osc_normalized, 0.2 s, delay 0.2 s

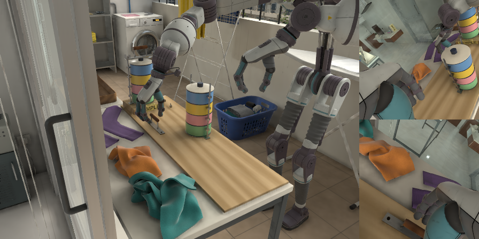R 867 -128 65, -21 0 -98, 98 0 -21, 41, tips 21 28 153, 34 88 155, 9 89 154. L 672 243 285, 0 0 -100, -86 50 0, 40, tips 22 -28 153, 34 -88 155, 9 -88 154. Base. Camera 1352 904 621, -46 -77 -45, -86 51 1

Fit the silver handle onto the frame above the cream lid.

[0.000, 0.000, 0.000, 0.000, 0.000, 0.000, 0.35, 0.000, 0.006, 0.000, 0.000, -0.016, 0.000, 0.000, -0.009, 0.000, 0.000, 0.000, 0.000, 0.000, 0.000, 0.000, 0.33, 0.000, 0.000, 0.000, 0.000, 0.000, 0.000, 0.000, 0.000, 0.000, 0.000, 0.000, 0.000]
